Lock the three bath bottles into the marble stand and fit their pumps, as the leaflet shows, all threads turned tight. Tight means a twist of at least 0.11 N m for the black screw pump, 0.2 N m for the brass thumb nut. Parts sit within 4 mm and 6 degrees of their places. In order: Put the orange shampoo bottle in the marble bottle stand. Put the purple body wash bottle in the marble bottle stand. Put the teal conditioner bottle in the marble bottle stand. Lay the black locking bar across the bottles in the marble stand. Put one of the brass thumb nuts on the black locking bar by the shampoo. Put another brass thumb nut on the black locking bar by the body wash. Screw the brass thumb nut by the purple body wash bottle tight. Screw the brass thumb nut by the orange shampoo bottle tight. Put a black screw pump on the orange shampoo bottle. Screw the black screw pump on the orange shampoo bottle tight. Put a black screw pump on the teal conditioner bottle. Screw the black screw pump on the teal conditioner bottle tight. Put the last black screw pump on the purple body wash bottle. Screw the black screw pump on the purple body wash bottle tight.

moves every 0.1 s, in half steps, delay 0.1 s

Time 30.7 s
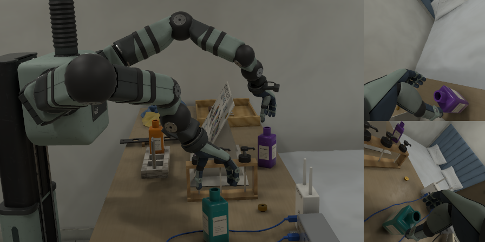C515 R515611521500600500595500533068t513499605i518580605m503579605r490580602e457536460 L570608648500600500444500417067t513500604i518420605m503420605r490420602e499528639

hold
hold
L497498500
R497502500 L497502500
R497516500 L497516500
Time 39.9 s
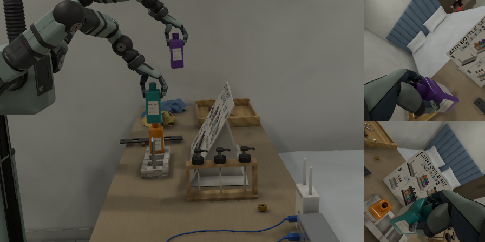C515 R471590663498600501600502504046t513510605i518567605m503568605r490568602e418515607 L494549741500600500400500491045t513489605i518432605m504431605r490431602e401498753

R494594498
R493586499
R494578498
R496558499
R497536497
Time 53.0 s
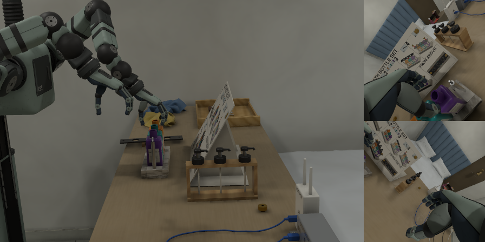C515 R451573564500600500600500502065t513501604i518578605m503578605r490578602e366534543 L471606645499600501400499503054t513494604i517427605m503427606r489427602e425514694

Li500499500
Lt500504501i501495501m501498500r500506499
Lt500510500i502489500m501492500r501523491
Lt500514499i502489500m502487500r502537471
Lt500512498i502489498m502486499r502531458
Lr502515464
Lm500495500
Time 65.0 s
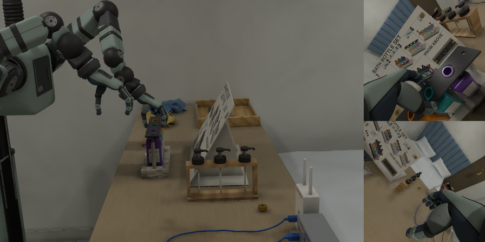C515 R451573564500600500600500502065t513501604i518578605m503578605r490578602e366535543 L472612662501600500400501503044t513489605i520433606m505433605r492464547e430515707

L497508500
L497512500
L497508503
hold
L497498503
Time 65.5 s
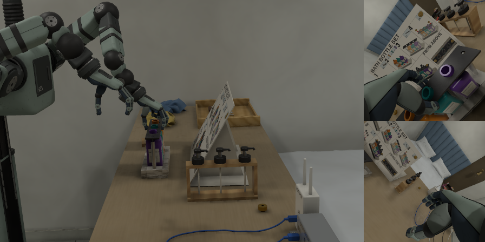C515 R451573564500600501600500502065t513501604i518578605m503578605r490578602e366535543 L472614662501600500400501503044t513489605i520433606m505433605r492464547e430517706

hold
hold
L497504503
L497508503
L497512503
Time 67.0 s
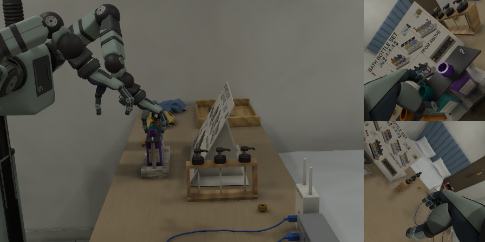C515 R451573564500600500600500502065t513501604i518578605m503578605r490578602e366535543 L472617662501600500400501503045t513490605i520432606m505432606r492464547e431518705

Lt500501500i500499500m500499500
Lt500501500i500498500m500499500
Lt500504500i500496500m500495500
Lm500496500
Lr500501502
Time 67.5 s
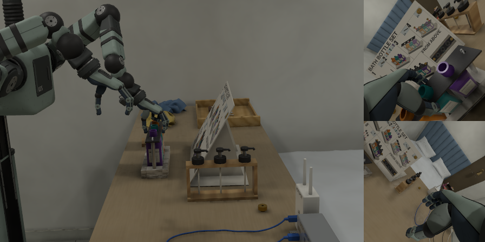C515 R451573564500600500600500502065t513501604i518578605m503578605r490578602e366535543 L471617662501600500400501502053t513494605i520428606m505428606r492464547e431519705

Lt500501500r500502505
Lr500502506
Lr500501505
Lt500499500r500500504
hold
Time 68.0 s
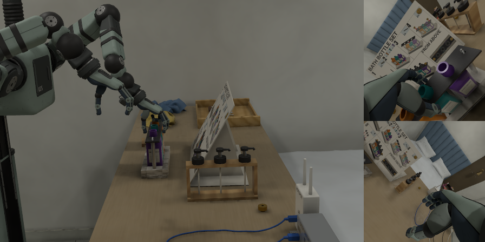C515 R451573564500600500600500502065t513501604i518578605m503578605r490578602e366535543 L471617662501600500400501502054t513495605i520428606m505427605r492466554e431519705

hold
L499486502r500500501
L499472502
L496456502
L496448502
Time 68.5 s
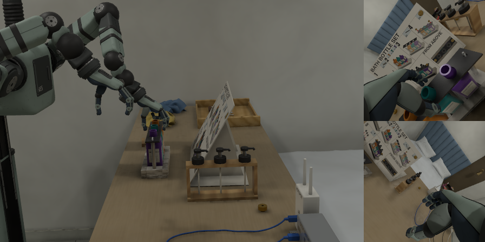C515 R451573564500600500600500502065t513501604i518578605m503578605r490578602e366535543 L471613662501600500400501502054t513494605i520428606m505427605r492466555e430515706

L499452502
L499468502
L499484502
hold
hold
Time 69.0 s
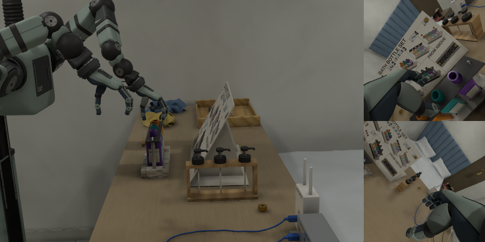C515 R451573564500600501600500502065t513501604i518578605m503578605r490578602e366535543 L471605662501600500400501502054t513494605i520428606m505427605r492466555e427511708

hold
L497498503
Rt500499500i500502500m500501500r500499500
Rt500495500i501506500m501504500r500486498
Rt500492499i501509499m501508500r501463483
Rt500491499i502509499m502510500r502460466
Rt500493499r502473458
Rm501504500r501490473
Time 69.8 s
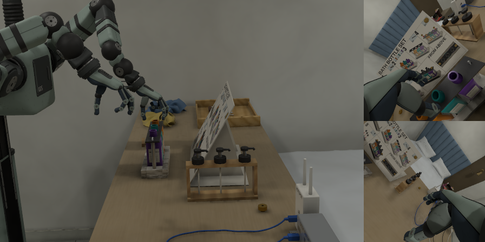C515 R451573564500600500600500502081t512492604i520588604m505587605r491538578e366535543 L471605662501600500400501502054t513494605i520428606m505427605r492466555e427511708

hold
Rr500500495
R499500502t500502501i500498501m500499500 L499496502t500499500m500502500
R507512501500498500500t500505501i500495501m500495500 L497480503t500496500i500504500m500505500
R517528501500494500500t500508501i500492501m500492500 L498464509498504499500
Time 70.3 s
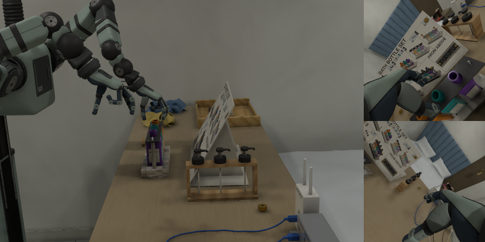C515 R451574564500600501600500503081t512490603i520588605m505589605r492534556e366535543 L471605662501600500400501502053t513494605i520428606m505428605r492466555e426510709

R531550500498490499500t500510501i500490500m500490500 L493456533500512500500t500496500i500504500m500504500
R544568500498486499500t500511500i500490500m500489500 L490460562500522500500t500499500i500500499m500501500
R551580501500484500500t500511500i500490500m500489500 L487488588500528500500t500495499i500502499m500503499r500500499e493494616
R555586499500484500500t500511500i500490500m500489500 L484520601499534502500t500499500i500501500m500501500r499500500
R557588497498482499500t500505500i500495500m500495500 L483538605499536502500t500499500m500502500r499500500
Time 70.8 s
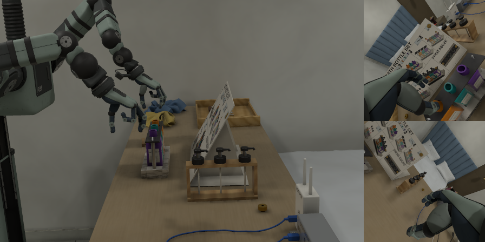C515 R462590564499600501599500514054t512506605i520572605m505573605r492534556e375536544 L469598676501600500402501519042t513488604i520432605m505433605r492466555e423507733

R557588497498482499500t500505500i500496500m500495500e559520513 L484540604500536500500i500501500m500499500r500500501
R555588496500482497500t501511499i500495500m500495499r500500499e568526518 L483538603500538500500i500501500
R555588496500482497500t501500500i500499500m500499500e570530522 L480538603500538500500m500499500
R555586496498482499500t500503500i500497500m500498500 L482538604500538500500
R555586499498484499500t500496500i500501500m500501500 L482540604500538500500
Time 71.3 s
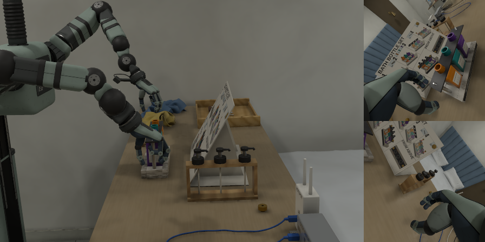C515 R478614563499600500595500530039t513514604i520566605m505566605r492534555e392543549 L465608703500600499413500550042t513488605i520433605m505433605r492466556e412522768

R548586498500486497500r500500501 L483540605501538498500
R538580498500488497500 L483540605501538498500
R520562498t500499500 L483540603502538501500e440560554
R507542501500496500500 L481540601502538501500
R500520500 L481538601501536498500
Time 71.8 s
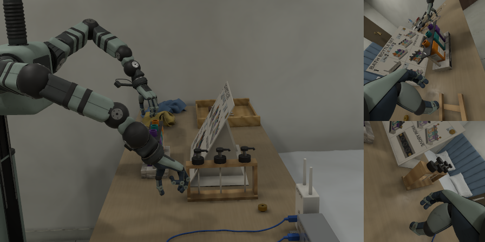C515 R488633563500600500592500539042t513512604i520566605m505567605r492534556e404553556 L461619730500600499435500576042t513488605i520433605m505433605r492466556e395539786

L483538600501536498500
L485544591503532500500
L486546577503528500500
L489544548500518500500
L493536521
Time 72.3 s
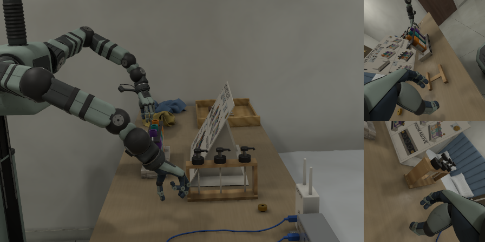C515 R489635563500600500592500540042t513512604i520566605m505567605r492534556e404554556 L458631753500600500459500591042t513488605i520433605m505433605r492466556e394543788

L496522505
hold
hold
hold
hold
L497498500
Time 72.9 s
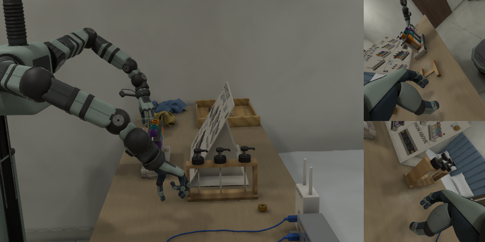C515 R489635563500600500592500540042t513512604i520566605m505567605r492534556e404554556 L457635754500600500460500592042t513488605i520433605m505433605r492466556e395544787

R498498499
L497498497
R497500497
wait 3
B502500500
B509501500
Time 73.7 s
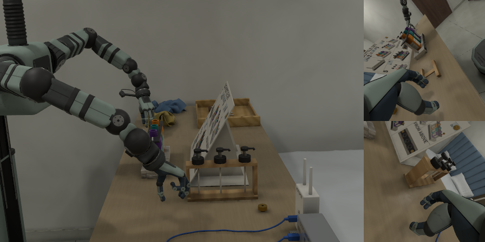C515 R489635563500600500592500540042t513512604i520566605m505567605r492534556e405554556 L457635754500600500460500592042t513488605i520433605m505433605r492466556e395544787

B518501500
B528502500
R506504499500500500500 L504502501502500501500 B536503500
L503500500 B543503500
R500498500 B548503500
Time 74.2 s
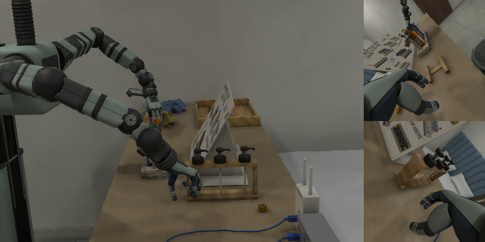C515 R502635562500600500592500540042t513512604i520566605m505567605r492534556e420555556 L470635753500600500460500592042t513488605i520433605m505433605r492466556e411544786

B552504500
B554504500
B553504500
B552504500
B549504500
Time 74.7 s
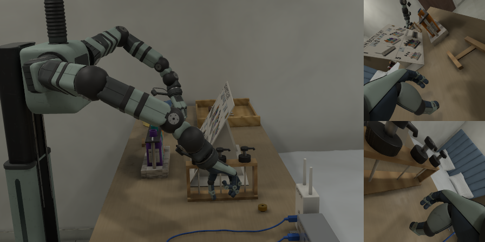C515 R529635561500600500592500540042t513512604i520566605m505567605r492534556e448554555 L498635752500600500460500592042t513488605i520433605m505433605r492466556e439544785

B544503500
B536502500
B528502500
B519502500
B510501499
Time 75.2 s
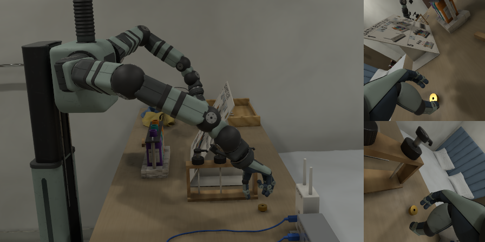C515 R549635560500600500592500540042t513512604i520566605m505567605r492534556e465554553 L518635751500600500460500592042t513488605i520433605m505433605r492466556e456544785

hold
hold
hold
hold
hold
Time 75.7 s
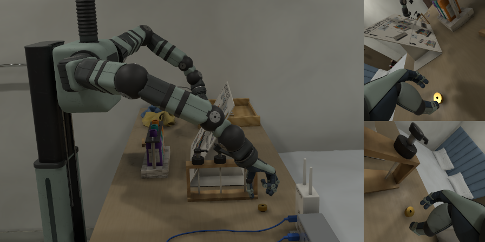C515 R550635560500600500592500539042t513512604i520566605m505567605r492534556e466554554 L519635751500600500460500592042t513488605i520433605m505433605r492466556e457544784

hold
hold
hold
hold
hold
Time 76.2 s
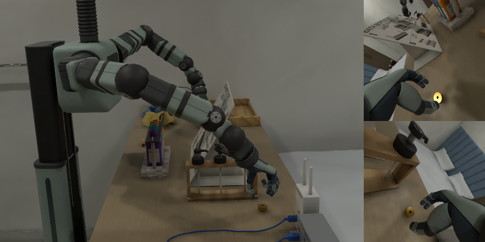C515 R550635560500600500592500540042t513512604i520566605m505567605r492534556e466554554 L519635751500600500460500592042t513488605i520433605m505433605r492466556e457544784

R504504511 L502510501
R508512522 L505524504
R506528518 L505538504
R501540506 L503546503
R496542499 L499540502
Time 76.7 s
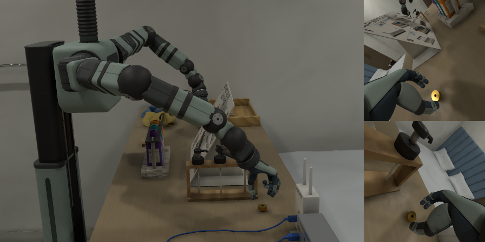C515 R551639563500600500592500540042t513512604i520566605m505567605r492534556e468557556 L520641752499600500461500592042t513488605i520433605m505433605r492466556e462546783

R496534499 L496528499
R497518500 L496514499
R497506500 L497504500
hold
hold
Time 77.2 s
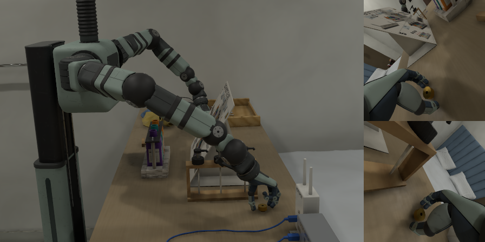C515 R552646563500600500592500539042t513512604i520566605m505567605r492534556e469561557 L520647752500600500461500592042t513488605i520433605m505433605r492466556e464548782

Rt500502500i500498500m500499500 Lt500498500i500502500m500502500
Rt500505500i500495500m500495500 Lt500495500i500505500m500505500
Rt500509500i500491500m500492500 Lt500492500i500508500m500508500
Rt500511500i500489500m500490500 Lt500489500i500510500m500510500
Rt500511500i500489500m500489500 Lt500489500i500511500m500511500
Rt500509500i500494500m500495500 Lt500498500i500501500m500501500r500500499
Rt500499500i500499500m500499500 Lt500494498i499503499m500503498r500500498
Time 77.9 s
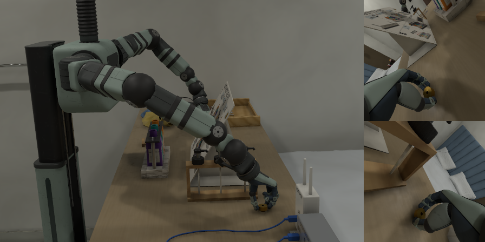C515 R552646563500600500592500539020t513523605i520554606m505556606r492534556e469561557 L520647752500600500461500592020t513478605i520445606m505444606r492466556e464548782

Rt500506498i499497499m500497499r500500499 Lt501487496i499505498m500506497r500500497
Rt501512496i499494498m500494497r500500497 Lt501484495i499507498m500508497
Rt501517494i499492497m500492496 Li499507498r500500498
Rt501515495 Lt501488497m500508498r500500498
Rt501516495i499491497m499491497r500500498 Lt501491498i499505499m500507498r500500498
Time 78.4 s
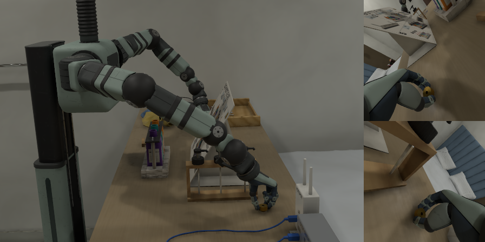C515 R551646563500600500592500539017t513524604i520553605m505555605r492534553e469561557 L520647752500600500461500592018t513475604i520446605m505444605r492466552e464548782

Rr500500498 Lr500500498
Rr500500498 Lr500500498
Ri498492498m500491497r500500498 Lr500500498
R497494500 L498494499
R497480500r500500498 L498480499t501489497r500499498
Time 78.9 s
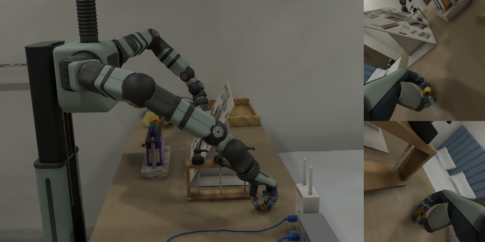C515 R551646563500600500592500539017t513524604i520552605m505555605r492534550e469560557 L520647752500600500461500592019t513477604i520446605m506444605r492466549e464548782

R497462500 L498460499
R493434505500498500500 L498432496
R487412510500494500500r500501498 L496410492
R473402520500488500500 L496398483500502500500r500499499e460468511
R460404529502482501500 L493394474500504500500t501487496i500505498m499507497
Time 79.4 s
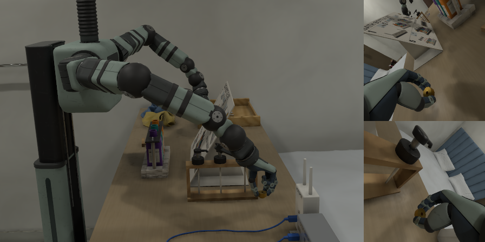C515 R550631564500600500591500542017t513524604i520552605m505555605r492535548e464548553 L521631751500600500460500592018t513476604i520446605m506444605r492465548e456541784

R447414542502476501500e457454477 L493396458500506500500t501485495i499506498m499508497
R438426550502472501500r500501499 L492400447500506500500
R431438555500468500500 L490414430500508500500t501488497i499505499m500507498
R426444558500466500500 L488428417500510500500t501490497i500504499m500506498
R422446563500464503500 L487444406499510502500
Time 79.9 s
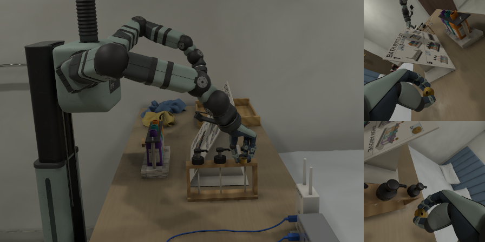C515 R534611576501600499578500563017t513524604i520552605m505555605r492536546e450538546 L519607737500600500466500594018t513476604i520446605m505444605r492464547e453531782

R422446563500464503500 L486460400499510502500
R423446561502464501500 L486474395500512500500
R425454560502466501500 L485484392498512499500t501488497i499505499m500507498
R433486553502470501500 L484492391498512499500t501487496i499506498m500508497
R444520542500476500500 L485496392498512499500t501485496i499507498m500509497e559478450
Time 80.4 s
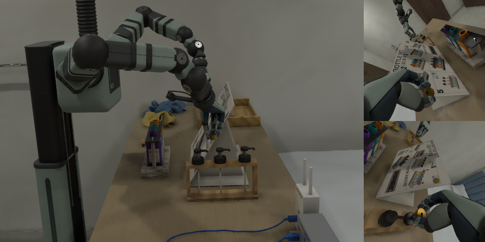C515 R514598591500600499555501584017t513524604i520552605m505555605r492536546e440533543 L516599710500600501476499597018t513476604i520446605m505444605r492464547e464521773

R467538524500486500500 L487498390498512499500
R485538511502494501500 L487500390497512500500t502484495i499507498m500510496
R496524502 L485500392497512500500
L485500392498512499500
L485498392498510499500
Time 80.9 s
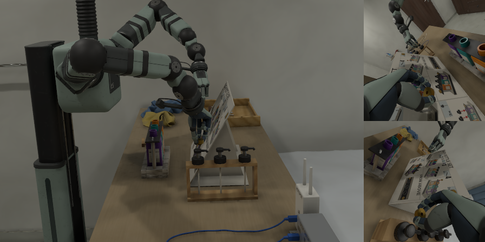C515 R508606596500600499547501588017t513524604i520552605m505555605r492536546e441536543 L513600681499600500487500599017t513476604i520447605m506445605r492464547e479515755

L484500394500510500500
L485508402500512500500
L488518415498510499500t501487496i499505499m499508497
L492526447498506499500t501488497
L495530481
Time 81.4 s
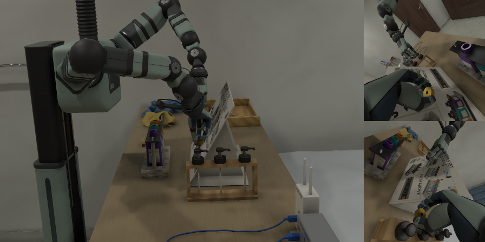C515 R508606595500600499547500588017t513524604i520552605m505555605r492536546e441536543 L509602655500600500496499600018t513476604i520447605m505445605r492464547e490515734

L497520500t501489497m500507497e514520496
hold
Li499504499
hold
hold
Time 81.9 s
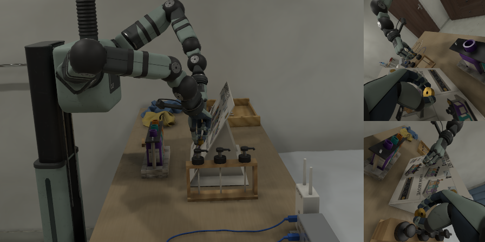C515 R508606596500600499547501588017t513524604i520552605m505555605r492536546e441536543 L509606654500600500497500600018t513476604i520447605m505445605r492464547e492517734

B497502500
B490508500
L496498505 B479516500
B468525500
B458532500
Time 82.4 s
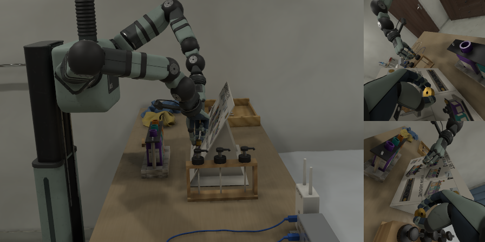C515 R504607600499600500547500588017t513524604i520552605m505555605r492536546e433536549 L505606658499600500497499600018t513476604i520447605m505445605r492464547e484517741

R492492509498500499500 B452537500
R496496505 B450538500
B451538500
B454536500
B460531500
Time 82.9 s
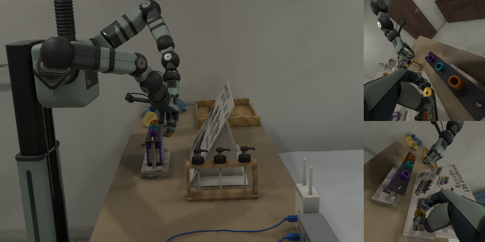C515 R480606623500600499547501588017t513524604i520552605m505555605r492536546e411536572 L481606681500600500497500600018t513476604i520447605m505445605r492464547e462517763

B468524500
B478516500
B489508500
hold
hold
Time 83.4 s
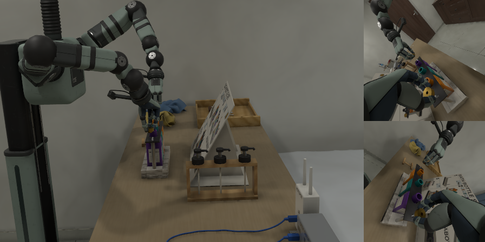C515 R468606634500600499547501588017t513524604i520552605m505555605r492536546e402536581 L470606692500600500497500600018t513476604i520447605m505445605r492464547e453518771

hold
hold
hold
hold
hold
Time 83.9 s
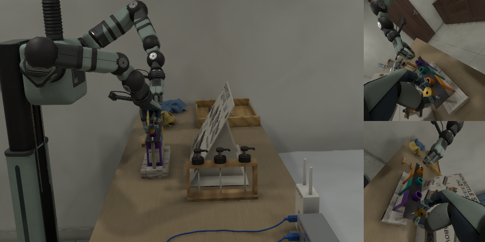C515 R469606633500600499547501588017t513524604i520552605m505555605r492536546e402536580 L470606691500600500497500600018t513476604i520447605m505445605r492464547e453517771

hold
hold
hold
R498496506 L499504504
R500494510500500497500 L501512506499500502500
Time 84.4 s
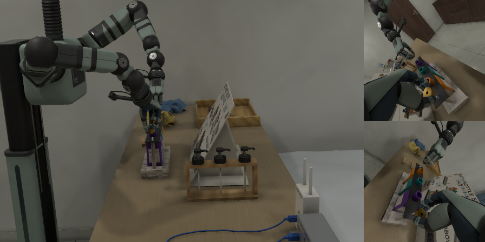C515 R469606633500600499547501588017t513524604i520552605m505555605r492536546e402536580 L471606691500600500497500600018t513476604i520447605m505445605r492464547e453517771

R504496511 L502516504
R502498510503500497500 L502514501
R502502507m500490495 L499512502
R499506504 L497508503
R497510503 L497504503
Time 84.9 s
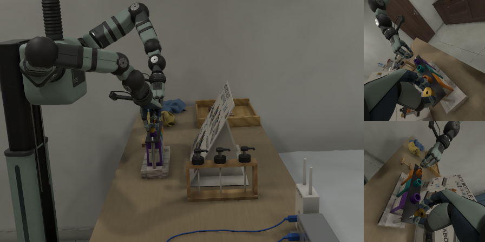C515 R470606635502600501547499588017t513524604i520552605m505554605r492536546e402536581 L471610692499600500497500600018t513476604i520447605m505445605r492464547e454520771

R497512503
R497510503
R499508502 L499498502
hold
hold
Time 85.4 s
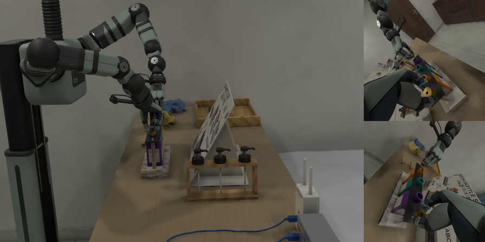C515 R470609635502600501547499588017t513524604i520552605m505554605r492536546e403537581 L471610692499600500497500600018t513476604i520447605m505445605r492464547e455520771

hold
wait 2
Rm500491496
hold
R497498503 L497500503
R496498505
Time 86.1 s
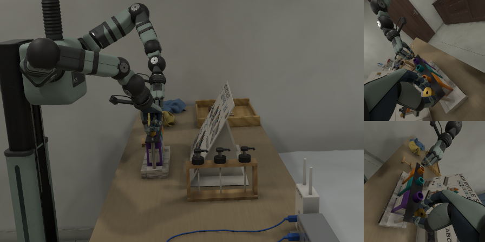C515 R470609635502600501547499588017t513524604i520552605m506554605r492536546e403537581 L471610692499600500497500600018t513476604i520447605m505445605r492464547e455520771

hold
hold
hold
R500502500499500502500 L497502503
R502508501499500504500 L497506503
R500512503499500504500 L499510502
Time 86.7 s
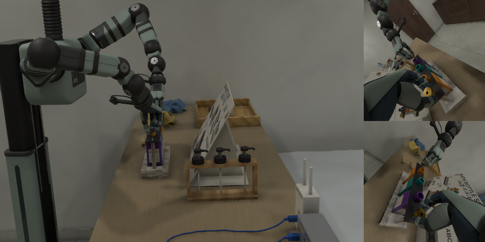C515 R470610635500600500547500588017t513524604i520552605m506554605r492536546e404537581 L471611692499600500497500600018t513476604i520447605m505445605r492464547e455521771

R499512502 L499512502
L497508503
R496502502 L497502503500500500500
Lt502489497i499506498m500507498
Lt502488497
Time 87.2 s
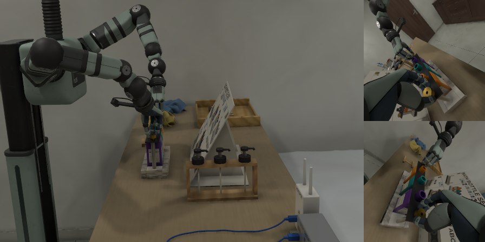C515 R470612635500600500547500588017t513524604i520552605m506555605r492536546e405537581 L471613692499600500497500600018t513476604i520446605m505444605r492464547e456522770

Lt502489497
Lt502488496m499508497
Lt502489497
Lt502487496i499507498
R499498502500504500500 L497500503500504500500t501488497
R497498503500522500500 L499500504500522500500t501486496m500509497
R496498505500546500500 L499500504500544500500t502485496i498508498
R496498505500568500500 L499500504500568500500
R499498504499584502500t504516495 L499500504500584500500t501485495i499509497
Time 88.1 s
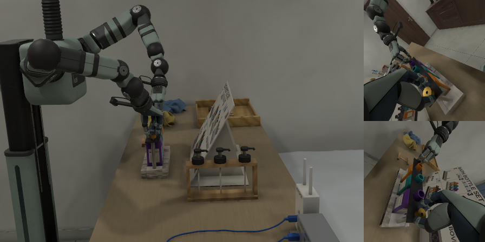C515 R470612636499600500566500575017t511524604i520552605m506555605r492536546e402538580 L471613692499600500518500598017t514475604i520446605m504445605r492464547e457522767

R499498504497590500500 L501502506500590500500t500485495
R499498504498590499500 L499500504500590500500
R498498506498586499500e560460537 L500500503500586500500
R498498506500580500500 L500500503500580500500
R498498506500578500500 L500500503500578497500t500487496i498507498
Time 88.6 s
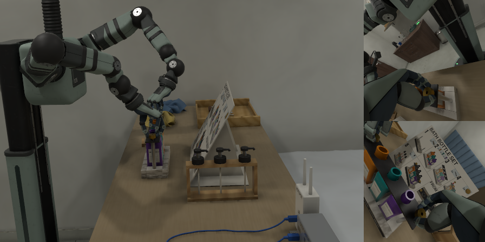C515 R471612636500600501600500507017t512524604i520552605m506555605r492536546e412530587 L472613692499600501583500555017t514475604i521447605m504445605r492464547e458523747

R496496507498576499500 L499500502500576497500t500486495i498508497
R496496507498576499500t505516495 L499500502500574500500
R498496509500568500500 L499500502500566500500
R496496507500554500500 L499500502500552497500t499485496
R496496507500530500500e528486551 L497498503500530497500
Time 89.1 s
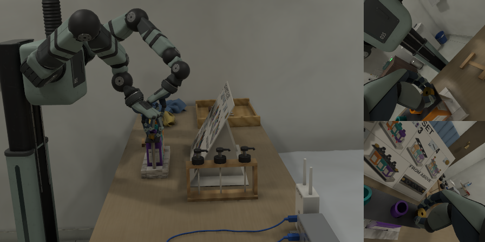C515 R471612635500600501584500445017t512525604i520552606m506556605r492536546e431518611 L472613692500600502600500494017t514475604i520447605m504445605r492464547e454524728

hold
Lt499486496i499507498
Lt499490497i499505499m501507498
Rt503509497i499494498m499492497 Lt499493498i499503499m501504498
Rt501502500i500499500m500498500 L497500503t500498500i500501500m500501500
